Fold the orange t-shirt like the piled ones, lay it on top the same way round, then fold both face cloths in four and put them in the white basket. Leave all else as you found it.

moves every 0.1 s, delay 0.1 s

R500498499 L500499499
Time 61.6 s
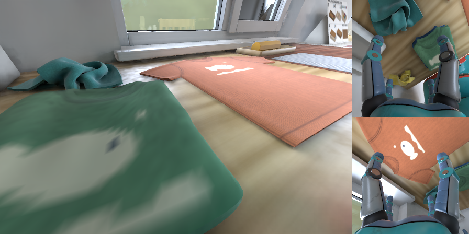C536 R528471356499600500413499450126t500427623i572500623m500572623r428500623e591431324 L451471298500600501587500549126t500573623i573500623m500427623r427500623e399431249 E470536

R501496499 L500496499
R501491499e501502504 L501491499e500497501
R501484499e501501506 L501484499e501492501
R501479499501500500500e500494505 L502478499501500500500e501487500
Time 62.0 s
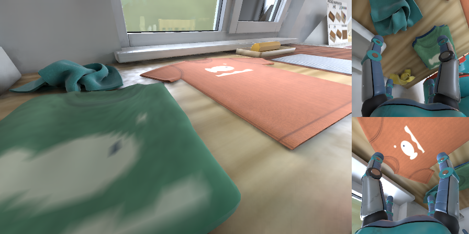C536 R528470356499600500413499451126t500427623i572500623m500572623r428500623e591434324 L451471298500600501587500549126t500573623i573500623m500427623r427500623e399433249 E470536

R500474498e498490503 L501474498e502483499
R500471498e497489503 L500472498e503481499
R500474499e497488503 L500475499e503482499
R500478500e498487502 L501478500e503482499
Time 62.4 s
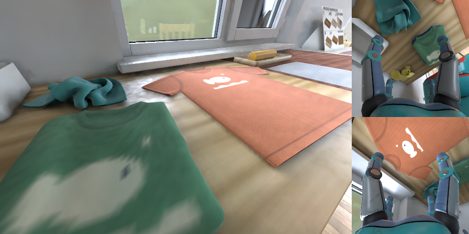C536 R528468356499600501413500451126t500427623i572500623m500572623r428500623e590440326 L451470298500600501587499549126t500573623i573500623m500427623r427500623e399435249 E470536

R500479500e499487501 L501479499e503483499
R501480499e499488501 L500480499e502484499
R500481499e499488501 L500481499e502484499
R500481499e499488501 L500481500e502484500
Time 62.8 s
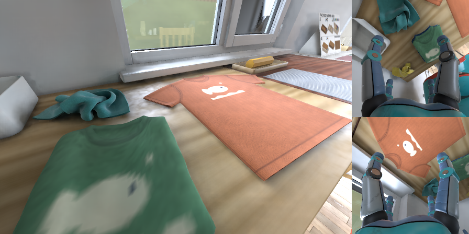C536 R528469356499600501413500451126t500427623i572500623m500572623r428500623e589442327 L451470298500600501587499549126t500573623i573500623m500427623r427500623e400436249 E470536

R500480499e499487501 L500480500e502483500
R500479500e498487502 L501479499e502482500
R500478500e498487502 L501478499e502481500
R501478499e498487502 L500478499e502481500
